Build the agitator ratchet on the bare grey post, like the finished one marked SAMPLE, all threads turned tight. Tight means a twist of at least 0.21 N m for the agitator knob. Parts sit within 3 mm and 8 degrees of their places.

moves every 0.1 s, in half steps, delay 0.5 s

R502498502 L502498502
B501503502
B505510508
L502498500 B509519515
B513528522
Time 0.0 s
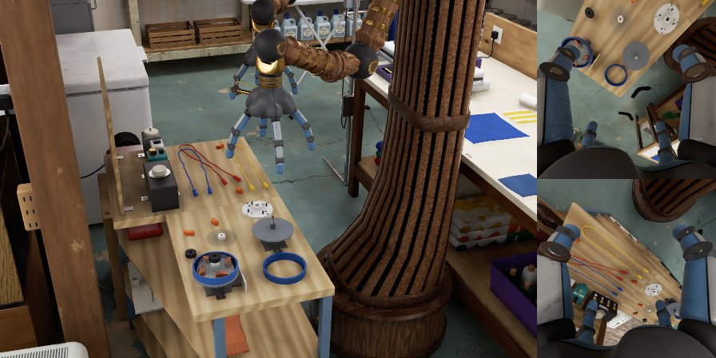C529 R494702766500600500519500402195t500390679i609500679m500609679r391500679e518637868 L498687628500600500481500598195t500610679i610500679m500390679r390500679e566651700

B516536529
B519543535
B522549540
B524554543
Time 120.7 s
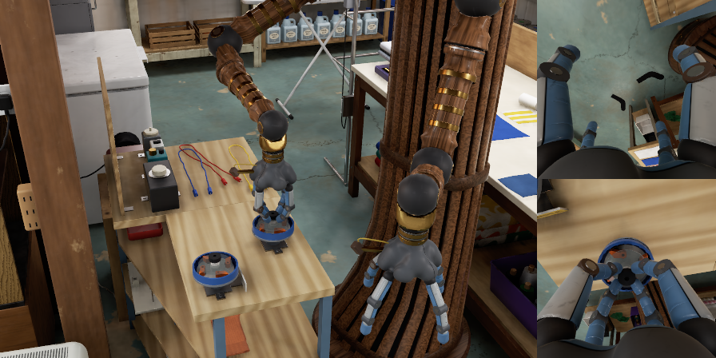C529 R500746640500600501567500574029t500476679i525500680m500525680r476500680e465646733 L569727515500600500443500582195t500610679i610500679m500390679r390500679e602691607

R502498502500606502500t500523486m501465477
R502498502500606502500
R502498502500606502500i467499478
R502498502500608502500
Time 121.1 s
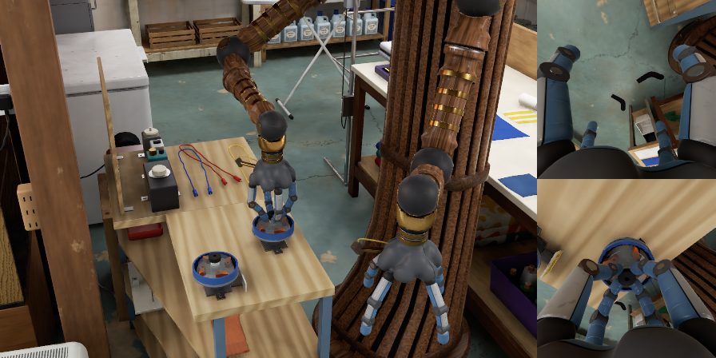C529 R500746640501600501596499526026t500478679i523500679m500523679r478500679e471657738 L569727515500600500443500582195t500610679i610500679m500390679r390500679e602691607

R502498500500608502500e566552499
R502498500500606500500
R502498500500606500500
R502498500500606502500
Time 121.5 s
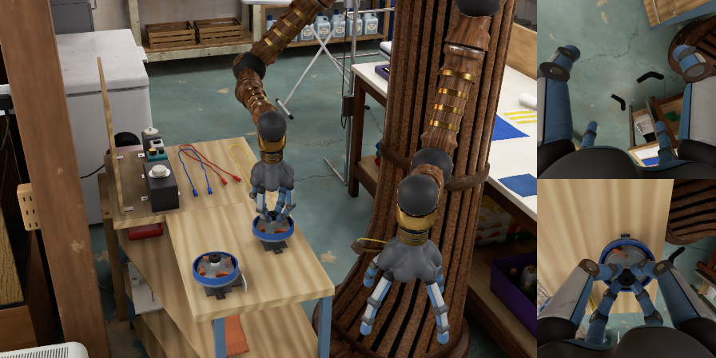C529 R499746640501600500579500438024t500478678i522501678m499522679r478499678e483671743 L569727515500600500443500582195t500610679i610500679m500390679r390500679e602691607

R502498500500606502500i467500479m502466478r533502478e572538484
R502498500500606502500
R502498500500606502500
R502498500500606502500e558522479
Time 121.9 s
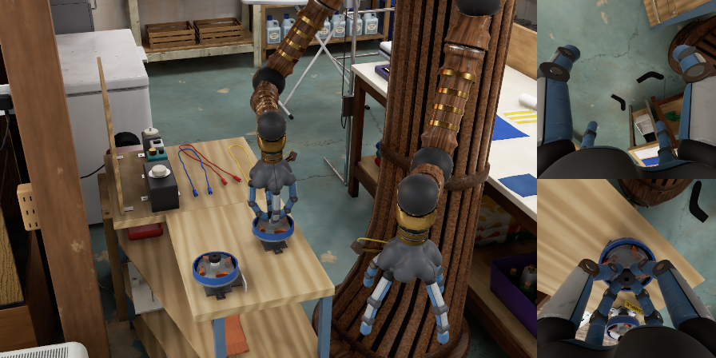C529 R499746640501600500507500400024t500478678i523500678m499522679r478499678e499684744 L569727515500600500443500582195t500610679i610500679m500390679r390500679e602691607

R502498500500604502500
R502498500500602502500
R502498500500602502500e529508484
R502498500500602502500i467499479m503466477r533502478
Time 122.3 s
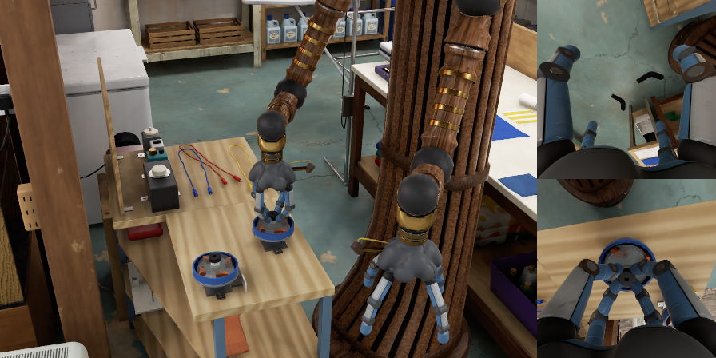C529 R499746640501600500431501428024t500478678i522500678m499522679r478499678e516693742 L569727515500600500443500582195t500610679i610500679m500390679r390500679e602691607

R500498500500600502500
R500498500500598500500
R500498502498596502500
R500498502500596502500e508500495
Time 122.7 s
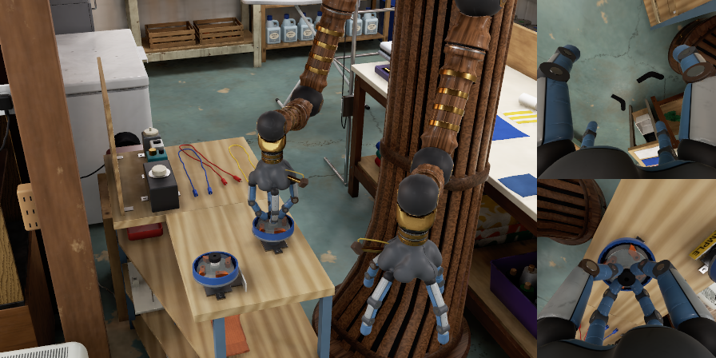C529 R500746640500600501400500500024t500478678i522501678m499522679r478499678e530698737 L569727515500600500443500582195t500610679i610500679m500390679r390500679e602691607

R500498502500596500500
R500498502500592500500
R500498502500580502500
R500498502500546502500
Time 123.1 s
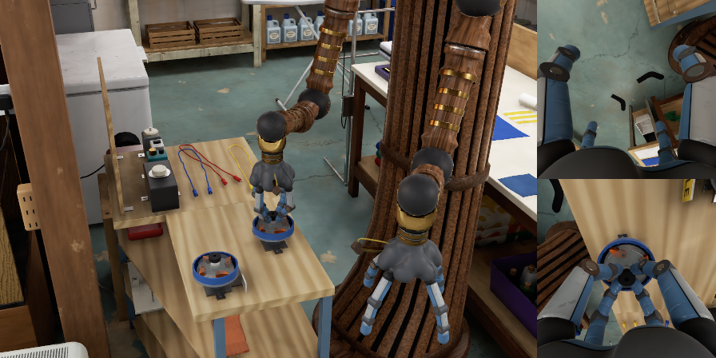C529 R500746640501600501429500570024t500478678i522500678m500522679r478500678e535699735 L569727515500600500443500582195t500610679i610500679m500390679r390500679e602691607

hold
R500498502500502500500
hold
hold
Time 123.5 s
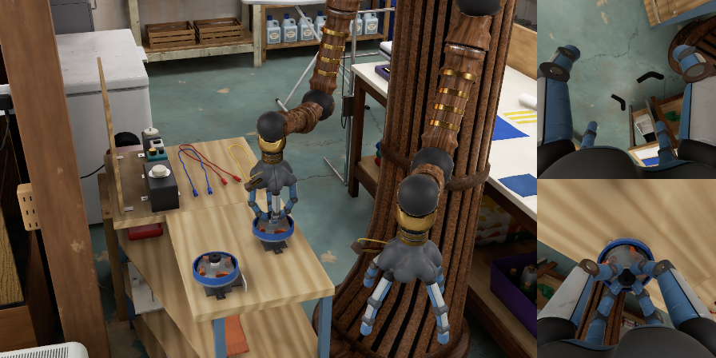C529 R500746640501600501493499600024t500478678i522500678m500522679r478500678e539700734 L569727515500600500443500582195t500610679i610500679m500390679r390500679e602691607

R500498502498498500500t500517490i475500485m502473484r526502484
R500498502498496500500t500506497i491500496m501490496r509501496
R500498502500496500500t500499500i501500500m500501500r499500500
R500498502500494500500t500499500r499500500
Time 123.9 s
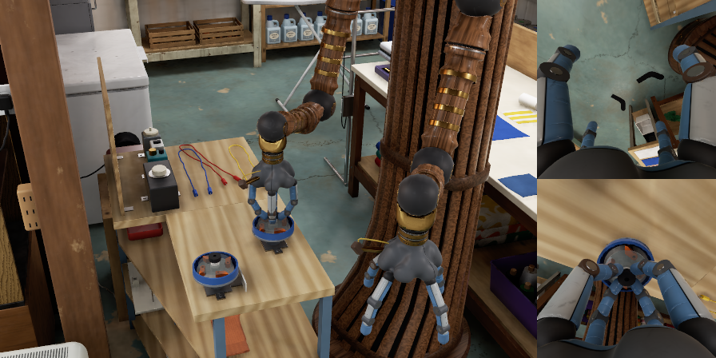C529 R500746640500600501507499600024t500478678i522500678m500522679r478500678e539700733 L569727515500600500443500582195t500610679i610500679m500390679r390500679e602691607

R500500502500494500500t500498499i501499499m501501499r499500499
R502500504500490500500t500498499i502499499m501501499r499500499
R502498504500462500500t500494500i506499500m501505499r495500499e488498503
R500498502498430500500t500494501i507500501m501507500r493501500
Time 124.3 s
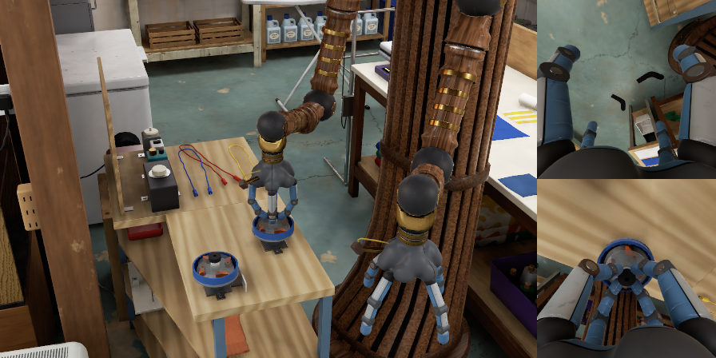C529 R500746640500600500505500600025t500478678i523501679m500523679r478500679e540700733 L569727515500600500443500582195t500610679i610500679m500390679r390500679e602691607

R500498502498414500500i504500501m500505500
R502498504500406500500r497500501e480496504
R502500504500404500500
R500500504500404500500
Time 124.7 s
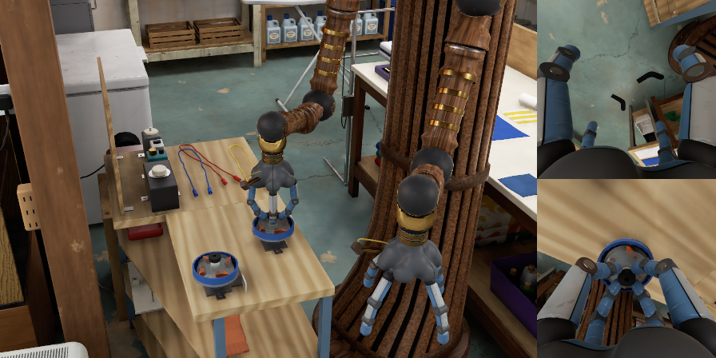C529 R500746640500600501495499600031t500475678i526500678m500525679r475499678e539700733 L569727515500600500443500582195t500610679i610500679m500390679r390500679e602691607

R500498502500404498500e469494505
R502498502500402498500
R500500504500398500500e461490511
R500500502500396500500
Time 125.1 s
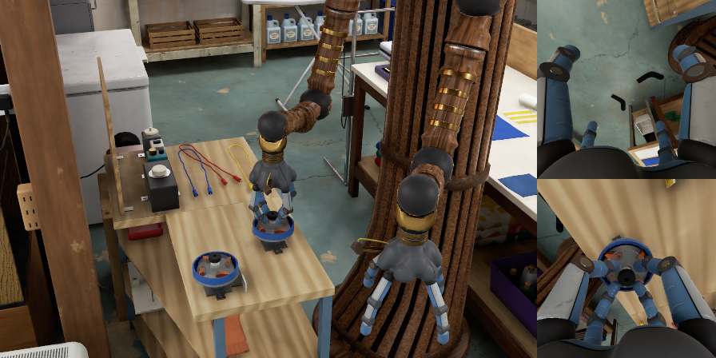C529 R500746640500600500434500575042t500470679i531500679m500531679r469500679e537699735 L569727515500600500443500582195t500610679i610500679m500390679r390500679e602691607

R500498504500396498500e447484512
R502498504500394498500
R500498504500394498500e433476514
R500498502500396498500
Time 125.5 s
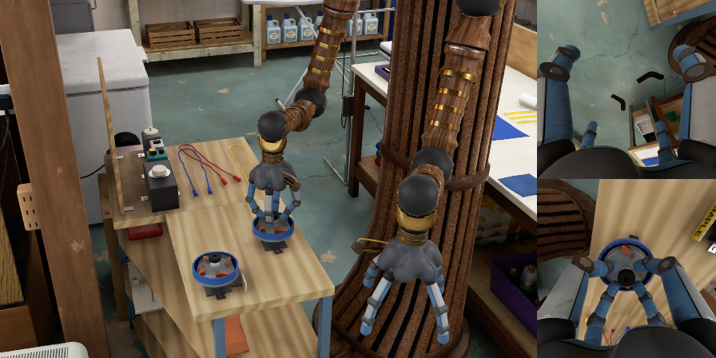C529 R500746640500600500400500508042t500470679i531500679m500531679r469500679e532699736 L569727515500600500443500582195t500610679i610500679m500390679r390500679e602691607

R500498502500396498500e421464511
R500498502500394498500
R500498504500394498500
R500498502498396498500e419448503
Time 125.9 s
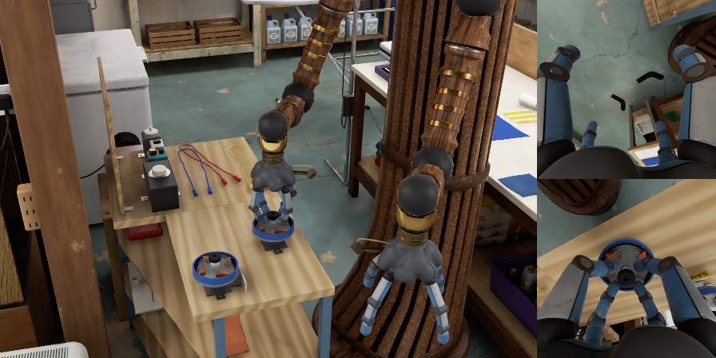C529 R500746640500600500426500432042t500470679i531500679m500531679r469500679e523696740 L569727515500600500443500582195t500610679i610500679m500390679r390500679e602691607

R500496502498396498500
R500496502500396498500
R502498502500394498500
R502498502500394498500
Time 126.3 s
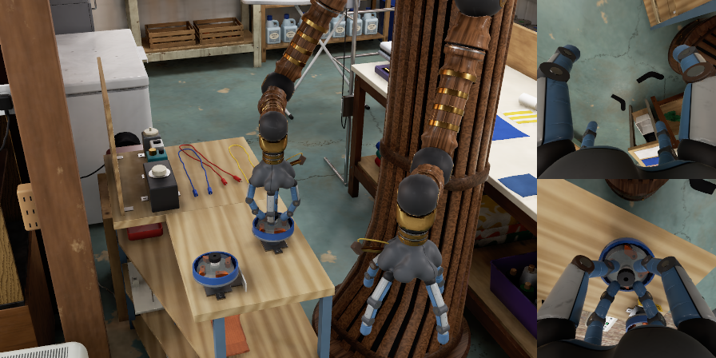C529 R500747640499600501500501400042t500470679i531500679m500531679r469500679e506688743 L569727515500600500443500582195t500610679i610500679m500390679r390500679e602691607

R500496502500396498500
R500496500498396498500
R500498502498394498500
R502498502500394498500
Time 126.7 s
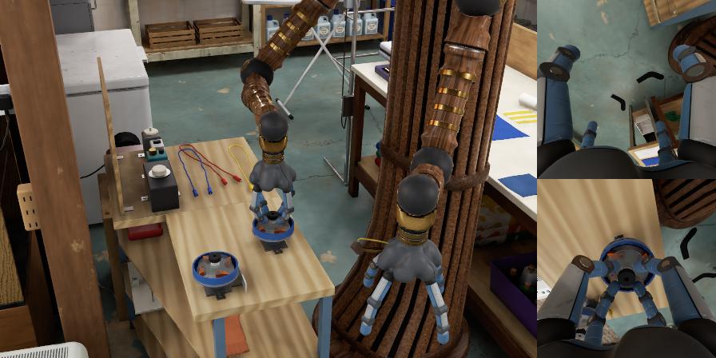C529 R500747640499600501573501431042t500470679i531500679m500531679r469500679e489676743 L569727515500600500443500582195t500610679i610500679m500390679r390500679e602691607

R502498502500402498500t500505500i494500500m500495500r505500500
R500498502500418498500
R500496502500442500500t500505500i494500500m500495500r506500500
R500496502498472500500t500505500i494500500m500495500r506500500
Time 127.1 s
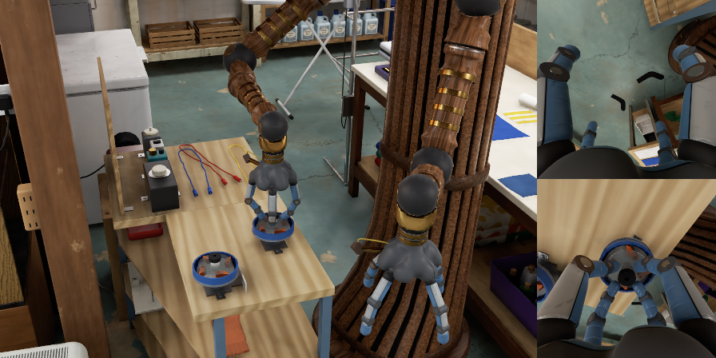C529 R500747640499600500600501507042t500470679i531500679m500531679r469500679e476663740 L569727515500600500443500582195t500610679i610500679m500390679r390500679e602691607

R502498502498490498500t500505500i497500500m500495500r506500500
R502500502500496498500t500505500i499500499m500499500r506500500
R502500502500516500500t500505497i490500495m500492496r508501496
R502500502500552500500t500513492i477500487m500479488r520501488
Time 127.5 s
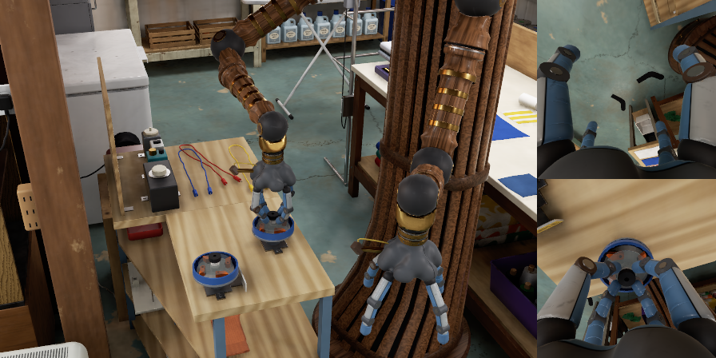C529 R500747640500600501572500569034t500474679i526500679m500527679r473500679e467650735 L569727515500600500443500582195t500610679i610500679m500390679r390500679e602691608

R502500504500582500500t500521486i465500478m500468479r531500478
R502498504500600502500t500523485i464501476m499467478r532499477e535554519
R502498504500606502500t500522487r532498479
R502498502500608500500i465503477m498468480r531498479
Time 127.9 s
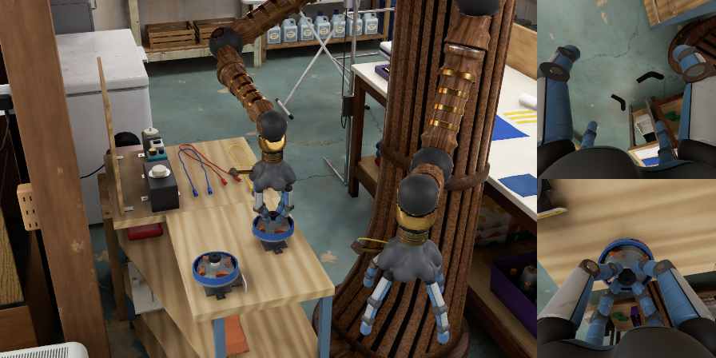C529 R500746640500600500567500574029t500477680i525500680m500526680r477500680e466648734 L569727515500600500443500582195t500610679i610500679m500390679r390500679e602691608

R502498502500608500500
R502498502500608502500
R504498502500608502500
R504498502500608502500
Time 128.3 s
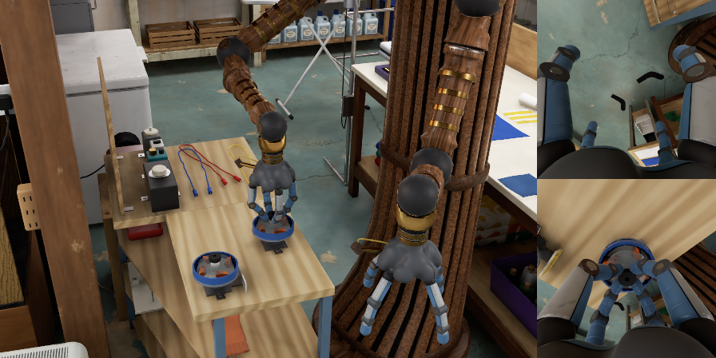C529 R499747640500600500598500519025t500479678i523498679m502523678r479501678e471657738 L569727515500600500443500582195t500610679i610500679m500390679r390500679e602691608

R504498502500608500500i465504477m497469480r531497479
R504498500500608500500e570552498
R504498500500608502500
R502498500500608502500
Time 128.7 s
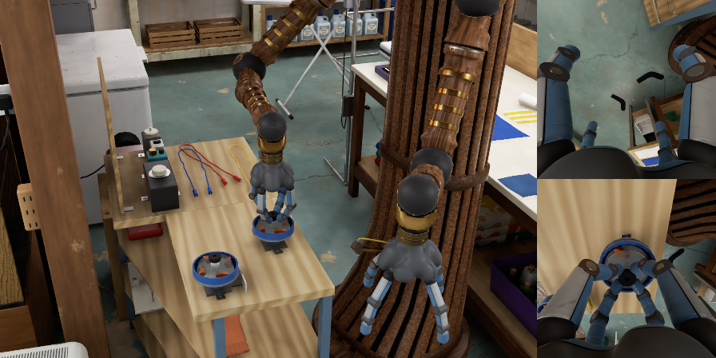C529 R499747640500600501580500440025t500479678i523499679m502523678r479501678e483671743 L569727515500600500443500582195t500610679i610500679m500390679r390500679e602691607

R502498500500610502500
R502498500500610502500e572532482
R502498500500608502500
R502498500500608502500
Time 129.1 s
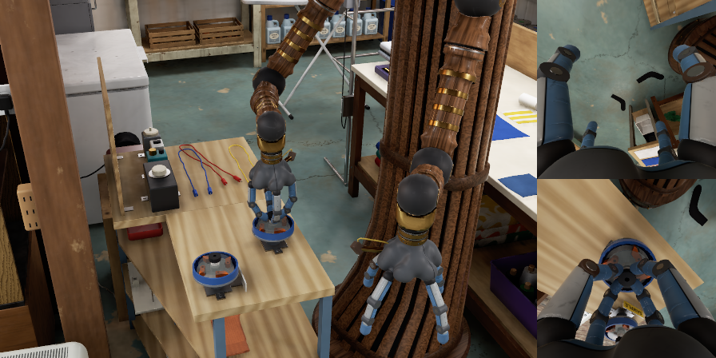C529 R499747640501600501510500401025t500478678i523499679m501523678r479500678e499684744 L569727515500600500443500582195t500610679i610500679m500390679r390500679e602691607

R502498500500606502500e550516480
R500498500500604504500
R500498500500604504500
R500498502500604502500e523506486
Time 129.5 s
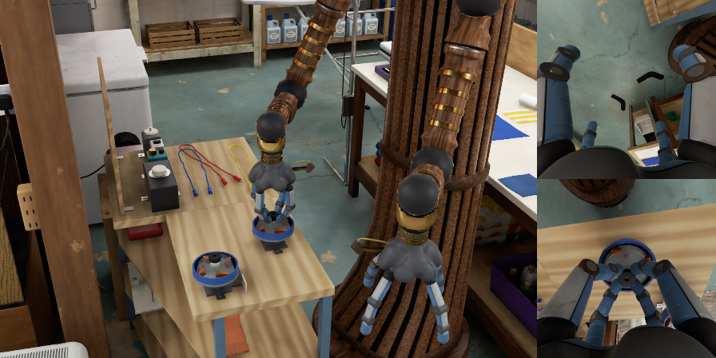C529 R500747640501600500433501426025t500478678i523500679m500523678r478500678e517693741 L569727515500600500443500582195t500610679i610500679m500390679r390500679e602691607

R500498502500602502500
R500498502500600502500
R500498502500598502500
R500498502500596502500t501522486i466503478m500469480r532497478
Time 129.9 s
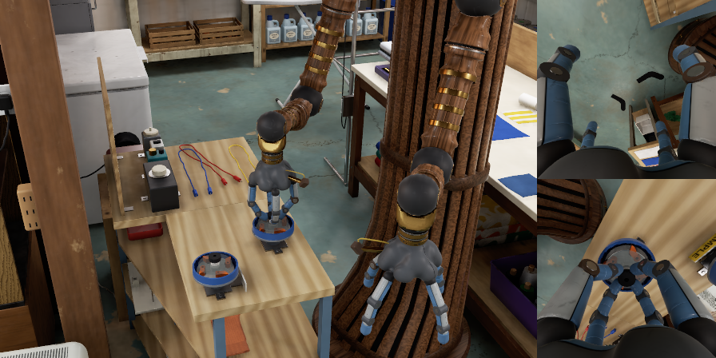C529 R500747640501600500400501498025t500479678i522500679m499523678r478500678e529698737 L569727515500600500443500582195t500610679i610500679m500390679r390500679e602691607

R500498502500596502500
R500498502500592500500e500500496
R500498504500582500500
R500498504500550502500
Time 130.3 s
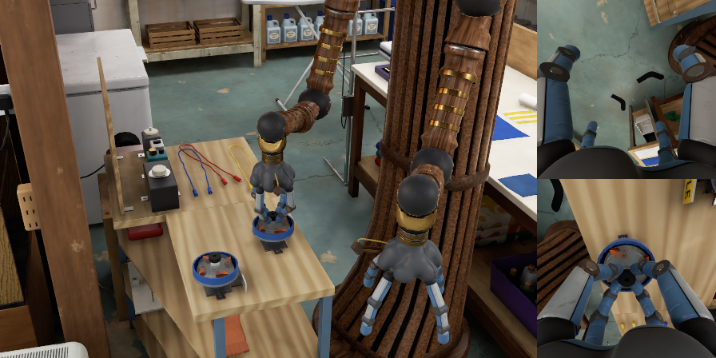C529 R500747640500600500422500562025t500479678i522500679m499523678r478500678e536699735 L569727515500600500443500582195t500610679i610500679m500390679r390500679e602691607

R502498504500518502500
Rt501520488i469502480m501471482r530497481
Rt501515491i475503486m501478488r523497486
Rt500512493i480502489m500482491r519498490
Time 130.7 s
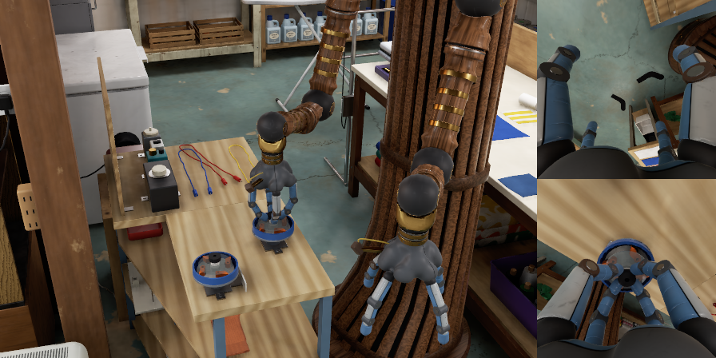C529 R500747640501600500492500600025t500479678i522500679m499523678r478500678e539700734 L569727515500600500443500582195t500610679i610500679m500390679r390500679e602691607

R500498502500498498500t500505498i492501497m500493497r508499497
R500498502500496498500t500501500i500501500m500500499r500501500
R502498504500496500500t500499500i501500500m500501500r499500500
R502500504500494500500t500499499i501500499m500501499r499500499
R500500504500494500500t500498499i501500499m500501499r499500499
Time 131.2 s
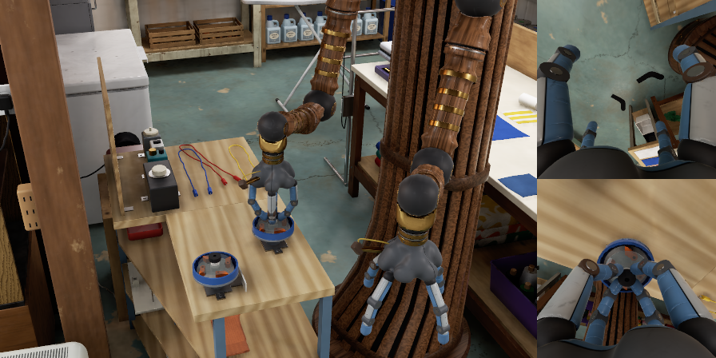C529 R500747640500600500507500600025t500478678i523500679m500523678r478499678e540700733 L569727515500600500443500582195t500610679i610500679m500390679r390500679e602691607

R500498502500492500500t500495499i505500499m500505499r495500499
R502498502500466500500t500493500i507500499m500506500r493500499
R502498504498432500500t500495501i505500500m500505501r494500500
R500498504498414500500m500502501e483496507
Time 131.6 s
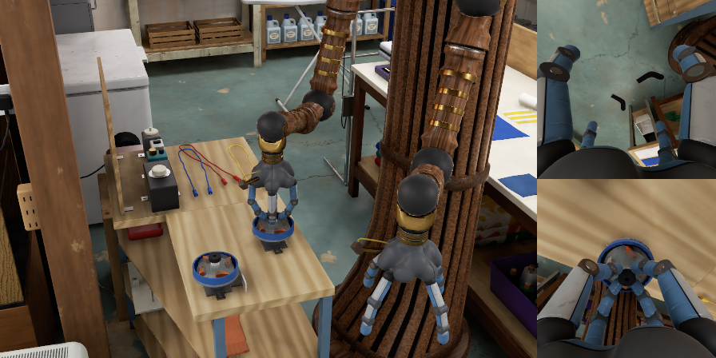C529 R500747640500600500505500600029t500477679i525500680m500525679r476500679e539700733 L569727515500600500443500582195t500610679i610500679m500390679r390500679e602691607

R500498502500408500500r499501501
R500500502500404500500
R502500502500404500500
R500498504500404500500e471494508
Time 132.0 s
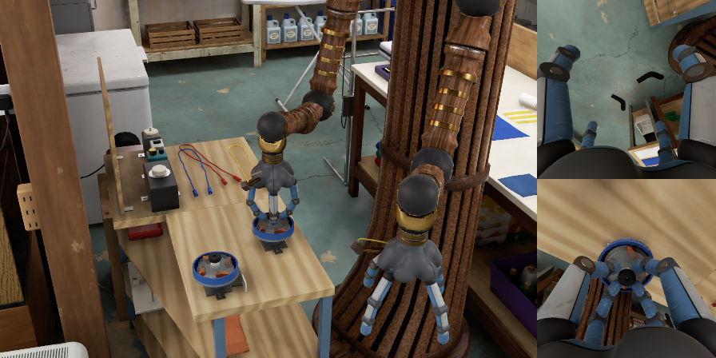C529 R500747640500600501491499600038t500472678i529500678m500529677r472499678e539700733 L569727515500600500443500582195t500610679i610500679m500390679r390500679e602691607

R500498504500402498500
R500498504500400498500
R502500502500400500500e461490511
R500498502500398500500
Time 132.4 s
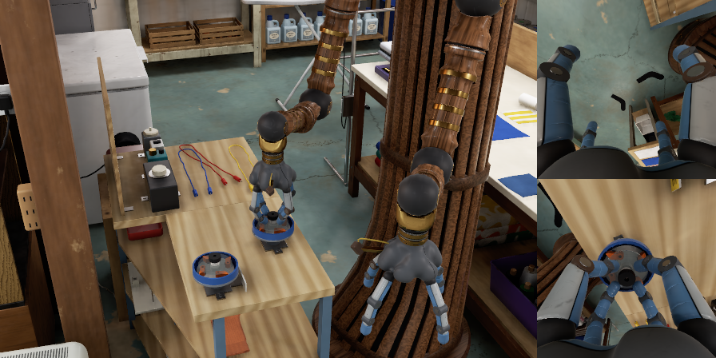C529 R500747640500600500428500570042t500469679i531500679m500531678r469500679e536699735 L569727515500600500443500582195t500610679i610500679m500390679r390500679e602691607

R500498504500396498500e443482513
R500498504500396498500
R500498504500396498500e429472514
R500498502500396498500
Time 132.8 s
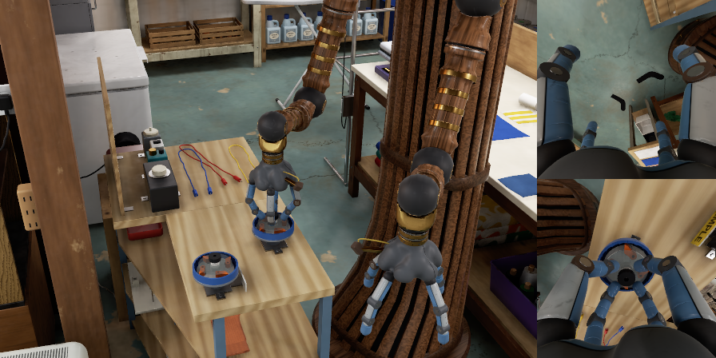C529 R500747640500600500400500500042t500469679i531500679m500531678r469500679e532698737 L569727515500600500443500582195t500610679i610500679m500390679r390500679e602691607

R500498502500394498500
R500498502500394498500e417456507
R500498502500396498500
R500498504500396498500
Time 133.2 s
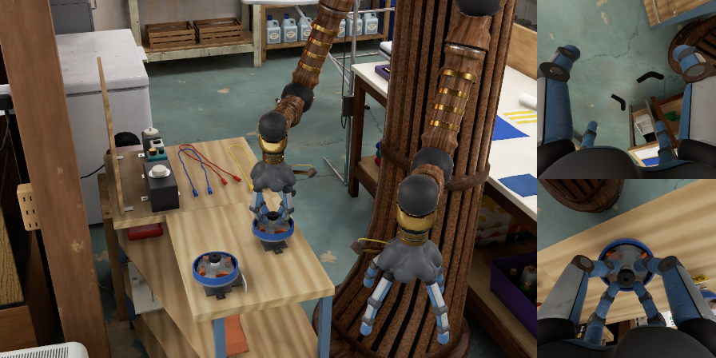C529 R500747640499600500431500428042t500469679i531500679m500531678r469500679e521695740 L569727515500600500443500582195t500610679i610500679m500390679r390500679e602691607

R502498504500394498500
R500496502498394498500
R500496500498394498500e429436488
R500498502500396498500
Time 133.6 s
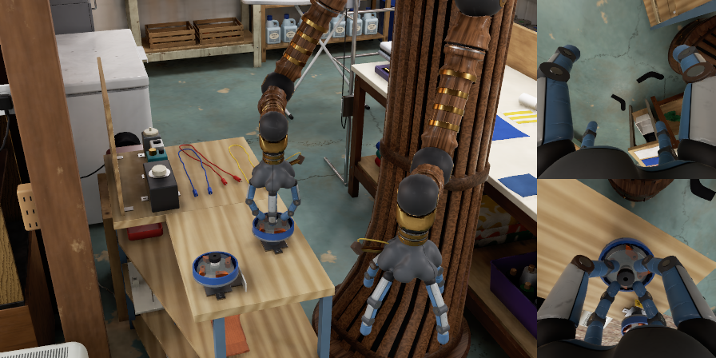C529 R500747640499600501506501400042t500469679i531500679m500531678r469500679e504687743 L569727515500600500443500582195t500610679i610500679m500390679r390500679e602691607

R500498502500396498500
R502498500500394498500
R502496502500394498500
R502496502500400498500t500505500i496500500m500496500r504500500
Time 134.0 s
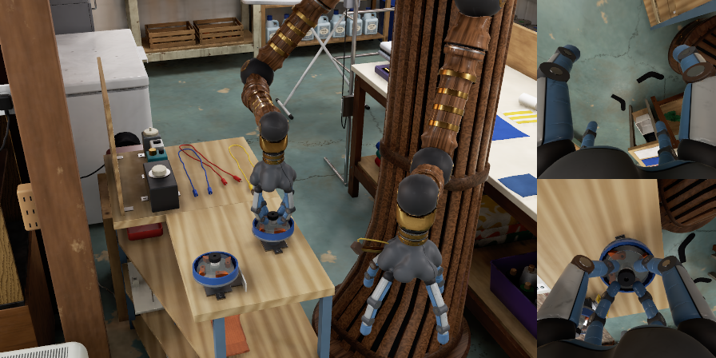C529 R500747640499600500577501436042t500469679i531500679m500531678r469500679e487675743 L569727515500600500443500582195t500610679i610500679m500390679r390500679e602691607

R500498502498414498500r505500500
R500498502498436498500t500505500i495500500m500496500
R500498504500466500500t500505500i495500500m500496500r505500500
R500498502500488500500t500505500i495500500m500496500r505500500
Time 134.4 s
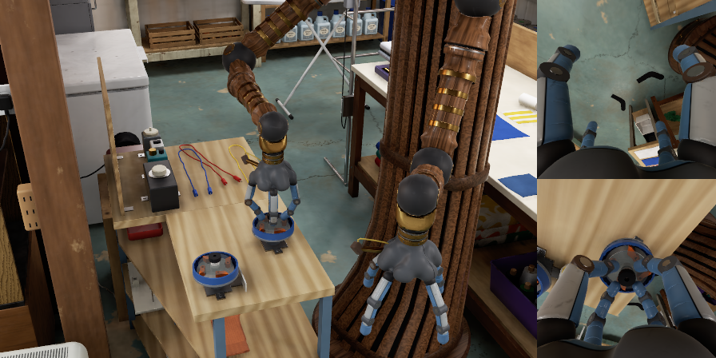C529 R500747640499600500599501513042t500469679i531500679m500531678r469500679e474661739 L569727515500600500443500582195t500610679i610500679m500390679r390500679e602691607

R502498502500496500500t500505500i495500500m500496500r505500500
R502498502500510500500t500500499i498500500m501500500r505500500
R502500502500544500500t500507496i490500495m501490495r510500495
R502500504500578500500t500516491i477500487m500478488r522499487
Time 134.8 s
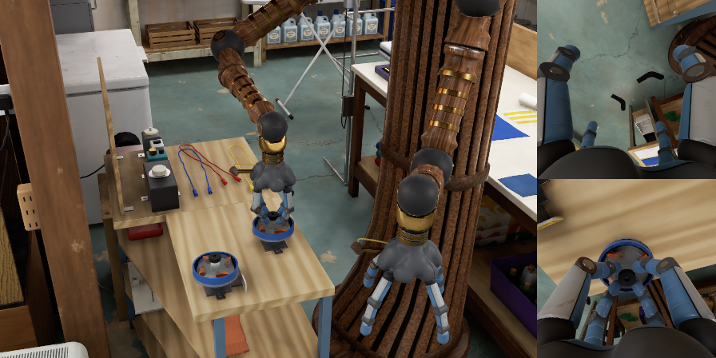C529 R500747640500600500570500571034t500474679i528500679m500527679r473500679e466650735 L569727515500600500443500582195t500610679i610500679m500390679r390500679e602691607

R502498504498596500500t500524486i467501478m499467479r532499478
R502498502500604500500i466501478r532499478
R502498502500608500500t500523486
R502498502500608502500i467502478
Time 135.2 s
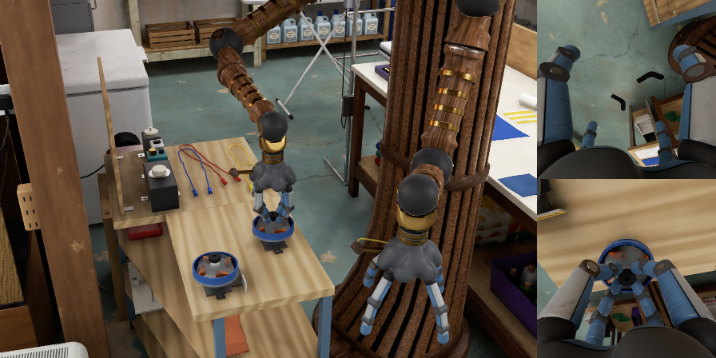C529 R500747640500600500568500573028t500477680i525500680m500525679r477501680e466649734 L569727515500600500443500582195t500610679i610500679m500390679r390500679e602691607

R502498502500608502500m498469480r531498479
R502498502500608500500e560556507
R504498502500606500500
R504498500500606502500
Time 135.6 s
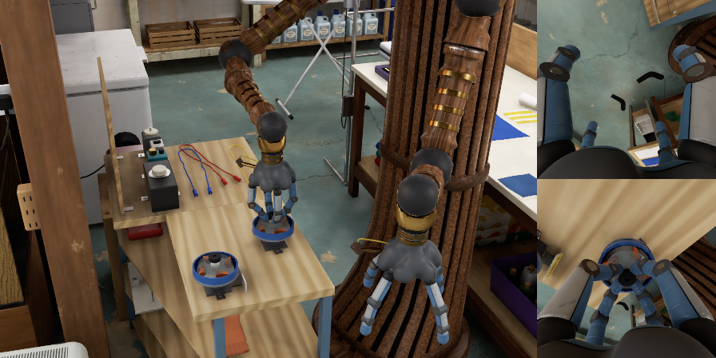C529 R499747640501600500599499513024t500479678i523499678m501523678r479501678e474661740 L569727515500600500443500582195t500610679i610500679m500390679r390500679e602691607

R504496500500608502500
R502496500500608502500
R502498500500608502500e573542486
R502498500500608502500
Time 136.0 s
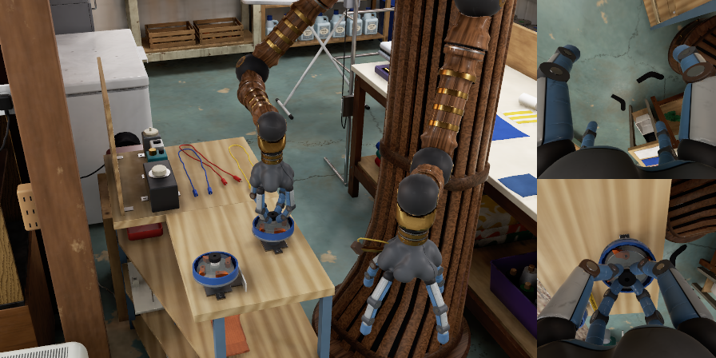C529 R499747640501600500576500435024t500479678i523500678m500523678r479501678e487675744 L569727515500600500443500582195t500610679i610500679m500390679r390500679e602691607

R502496500500608502500
R502496500500608502500e566528479
R502498500500606502500
R500498500500606502500
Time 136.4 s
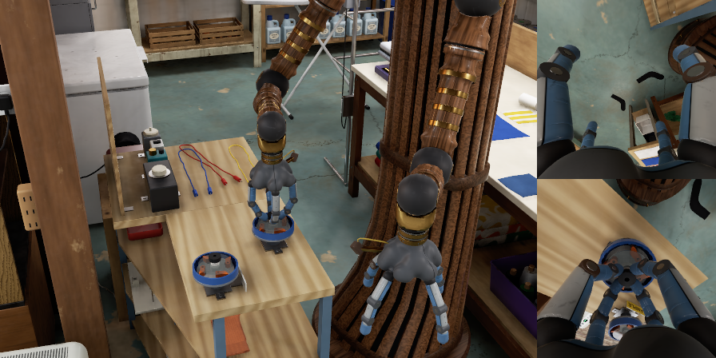C529 R499747640501600500504500400024t500479678i522500678m500523678r479500678e504687744 L569727515500600500443500582195t500610679i610500679m500390679r390500679e602691607

R500496500500604502500e540512483
R500498500500602502500
R500498502500602502500
R500496502500602502500i469500479m501469480r532499478e521504492
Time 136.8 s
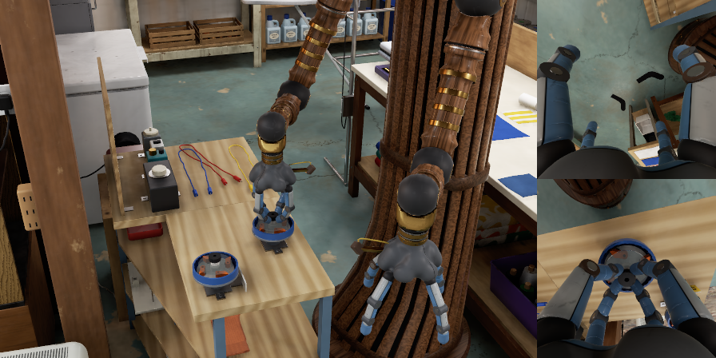C529 R500747640501600501428501430024t500479678i522500678m499523678r478500678e521695740 L569727515500600500443500582195t500610679i610500679m500390679r390500679e602691607

R500498502500600502500
R500498502500598502500
R500496502500598502500
R500498502500596502500e506502495
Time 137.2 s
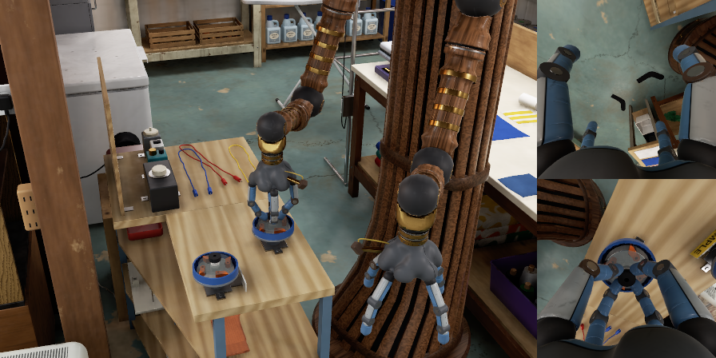C529 R500747640501600501400501504024t500479678i522500678m499523678r478500678e531698736 L569727515500600500443500582195t500610679i610500679m500390679r390500679e602691607

R500498502500592502500
R500496504500586502500
R500498504500558502500
R502498504500522500500
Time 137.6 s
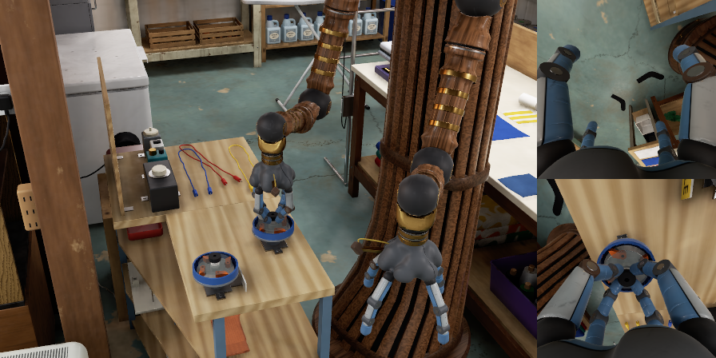C529 R500747640501600501432500573024t500479678i522500678m499523678r478500678e537699734 L569727515500600500443500582195t500610679i610500679m500390679r390500679e602691607

R502496504500504500500
hold
Rt500521488i471501482m499472483r529499481
R500498504500498500500t500510495i486500493m500487493r514499493
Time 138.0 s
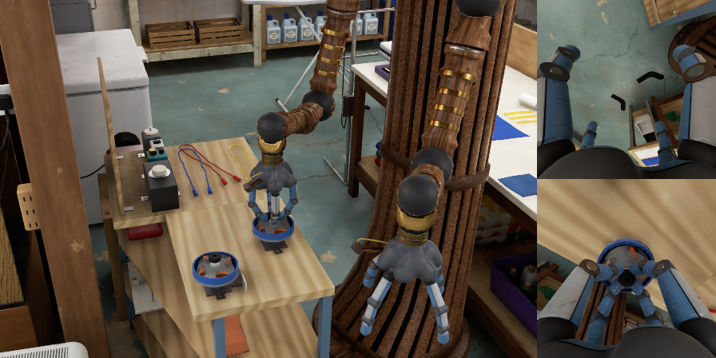C529 R500747640500600500496500600024t500479678i522500678m500523678r478500678e539700733 L569727515500600500443500582195t500610679i610500679m500390679r390500679e602691607

R500498504500496500500t500499500i500500501m501500500r500500501
R502498504500496500500t500499500i501500500m500501500r499500500
R502498502500496500500t500499499i501500499m500501499r499500499
R500500502500494500500t500499500i501500499m500502500r499500499
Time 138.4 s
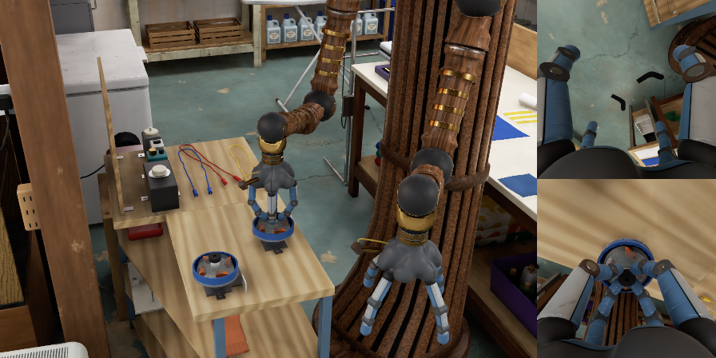C529 R500747640500600500507500600024t500479678i522500678m500523678r478500678e540700733 L569727515500600500443500582195t500610679i610500679m500390679r390500679e602691607

R500500502500494500500t500497499i503500499m500503499r497500499
R502498504500472500500t500493500i507500500m501507500r493500500
R502498504500438500500i505500500m501505500e484496503
R500498502500418500500m500503501
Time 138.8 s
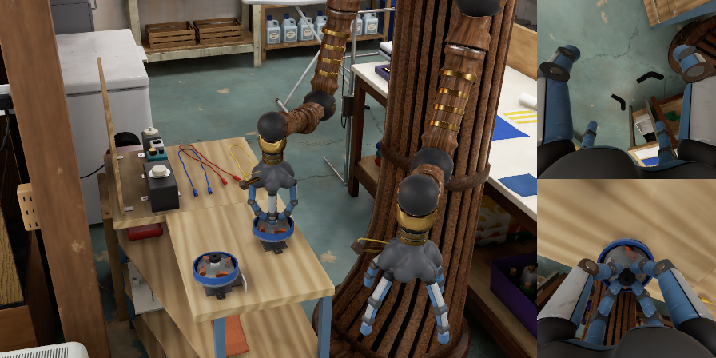C529 R500747640500600500504500600029t500476679i524500679m500525678r476500679e540700733 L569727515500600500443500582195t500610679i610500679m500390679r390500679e602691607

R498498502498408500500i501500501
R500498502498404500500m500500501
R502498504500404500500e475496506
R502500504500404500500
